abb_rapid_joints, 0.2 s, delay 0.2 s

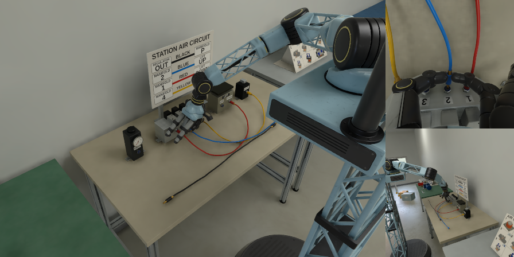R joints 42 102 58 97 -111 50 -30, 685 85 47, 11 16 -98, -10 98 15, 5, tips 0 -16 157, 30 127 155, 0 12 159, -30 126 155. Torso joints 905. Base. Camera -213 828 1008, 59 -50 -63, -65 -76 0
MoveAbsJ [42.2,102.5,57.9,97.4,-111.2,49.6,-30.3], vmax, fine, tool0;
g_MoveTo 5.0;
Set_thumb [0.0,-15.9,156.9];
Set_index [30.3,126.7,155.0];
Set_middle [0.0,12.4,158.8];
Set_ring [-30.3,126.4,155.1];
Set_torso [905.2];
Set_base [0.0,0.0,0.0];

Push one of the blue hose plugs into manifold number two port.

MoveAbsJ [41.6,102.4,58.2,96.0,-110.2,49.4,-31.4], vmax, fine, tool0;
g_MoveTo 0.0;
Set_thumb [0.0,0.8,146.6];
Set_index [30.3,127.0,154.7];
Set_middle [0.0,-13.2,142.1];
Set_ring [-30.3,127.0,154.6];
